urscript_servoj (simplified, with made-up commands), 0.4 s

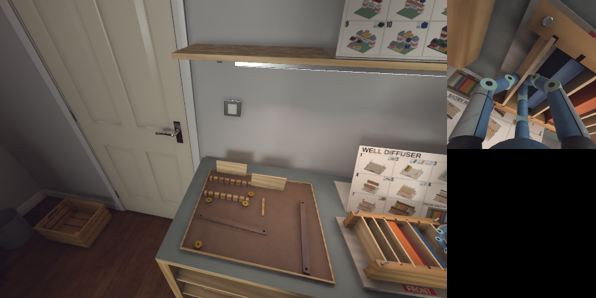R joints 42 47 72 9 49 -142, 491 -430 960, 15 -6 -99, -8 99 -7, 5, tips 0 -13 148, 7 6 146, -6 6 147. Torso joints 307. Base. Camera 54 229 1573, 78 18 -60, 22 -98 0
servoj([0.7346, 0.8158, 1.2524, 0.1592, 0.8575, -2.4753])
rq_move(246)
set_thumb([0.000, -0.013, 0.148])
set_index([0.007, 0.006, 0.146])
set_middle([-0.006, 0.006, 0.147])
set_torso([0.307])
set_base([0.000, 0.000, 0.0000])

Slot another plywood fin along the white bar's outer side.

rq_move(218)
set_thumb([0.000, -0.019, 0.147])
set_index([0.014, 0.009, 0.146])
set_middle([-0.015, 0.010, 0.147])
set_base([0.000, 0.000, -0.0001])
